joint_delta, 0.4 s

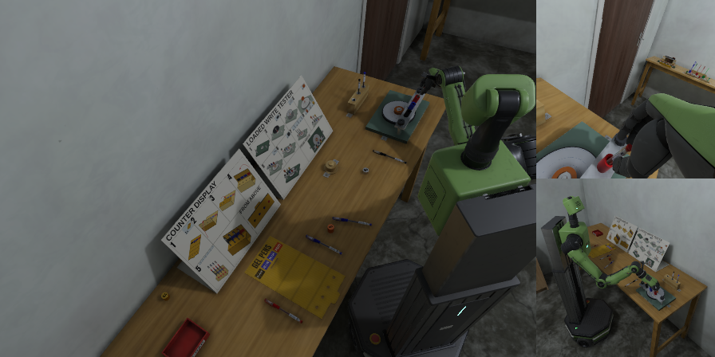R joints 36 8 93 -84 34, 673 -220 161, 23 21 -95, 85 -51 10, 24, tips 15 27 125, 24 67 126, 6 66 125, -10 40 65. Torso joints 689. Base. Camera -455 528 1294, 60 -2 -80, -19 -98 -11

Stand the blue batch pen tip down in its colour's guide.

R528509528437512501t500500499i500500500m500501500r500500501
